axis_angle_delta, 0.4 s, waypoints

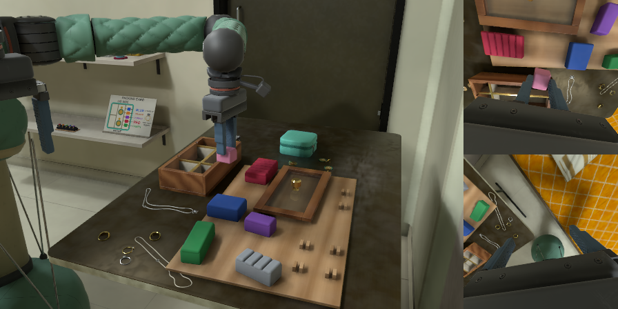R 772 -67 247, 0 0 -100, 0 -100 0, 110. L 709 389 115, 1 0 -100, 27 -96 0, 31. Camera 1320 -184 441, -66 64 -38, 70 72 -1

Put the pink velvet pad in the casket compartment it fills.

right position: 0.0 0.0 0.0
left position: -7.5 7.2 0.0; rotation: -0.02 0.09 1.00 5.1; gripper: 2.3
